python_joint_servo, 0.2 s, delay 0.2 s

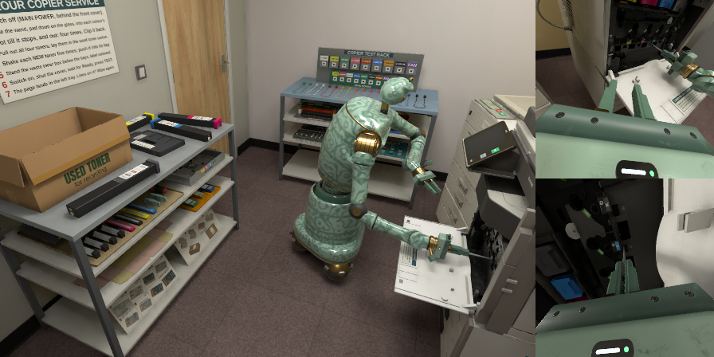R joints 22 19 0 83 -8 9 -67, 671 -366 599, 100 1 -2, -2 0 -100, 4. L joints 80 35 -103 124 -5 -66 -75, 529 -9 675, 73 -59 -35, -63 -78 0, 28. Torso joints 93. Base. Camera 330 -1739 1629, -36 79 -50, 91 41 0
right.servo_j([0.383, 0.339, 0.005, 1.441, -0.142, 0.158, -1.170])
right.gripper.move(0.004)
left.servo_j([1.402, 0.606, -1.805, 2.164, -0.080, -1.144, -1.302])
left.gripper.move(0.028)
torso.move(0.093)
base.move(0.000, 0.000, 0.000)

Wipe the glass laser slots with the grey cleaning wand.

right.servo_j([0.235, 0.355, 0.039, 1.597, -0.126, 0.103, -1.139])
right.gripper.move(0.000)
left.servo_j([1.402, 0.606, -1.805, 2.164, -0.079, -1.145, -1.302])
